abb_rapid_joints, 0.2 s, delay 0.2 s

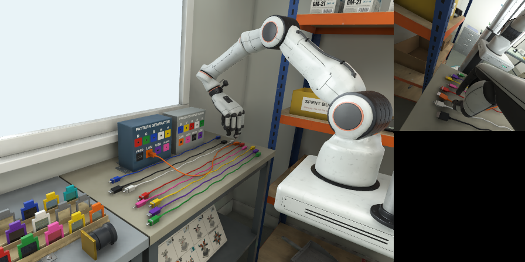R joints 18 49 72 -51 116 137, 554 -244 67, -1 -13 -99, -99 15 -1, 6, tips 21 46 177, 22 86 178, 9 62 105, -14 57 94, -30 56 84. Torso joints 486. Base. Camera 6 783 427, 56 -77 -30, -79 -61 6
MoveAbsJ [18.3,48.8,71.8,-50.9,116.4,136.9], vmax, fine, tool0;
g_MoveTo 6.2;
Set_thumb [21.3,46.5,176.9];
Set_index [22.4,85.9,178.0];
Set_middle [9.2,62.1,105.3];
Set_ring [-14.4,57.0,93.6];
Set_little [-30.1,55.5,84.4];
Set_torso [486.2];
Set_base [0.0,0.0,0.0];

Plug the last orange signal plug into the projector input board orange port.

MoveAbsJ [18.7,49.2,71.6,-50.8,116.2,137.0], vmax, fine, tool0;
g_MoveTo 1.3;
Set_thumb [21.3,52.5,176.9];
Set_index [22.4,81.9,178.0];
Set_middle [9.1,62.2,104.6];
Set_ring [-14.6,57.4,92.9];
Set_little [-29.5,55.6,84.5];
